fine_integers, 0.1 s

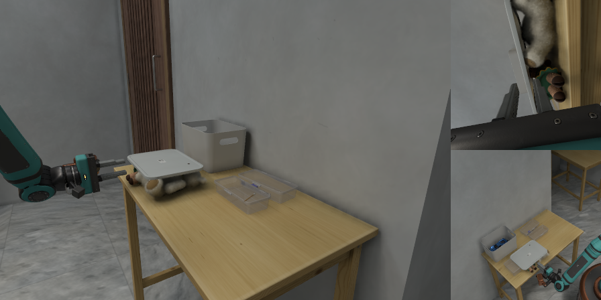R 620 -131 74, 52 -86 2, 1 -2 -100, 26. Base. Camera -204 -440 370, 96 -2 -28, -2 -100 1
62040,-13087,7352,-5305,18892,-19384,2618,0,0,0

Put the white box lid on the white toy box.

62694,-14024,7336,-5306,18806,-19468,2618,0,1,0
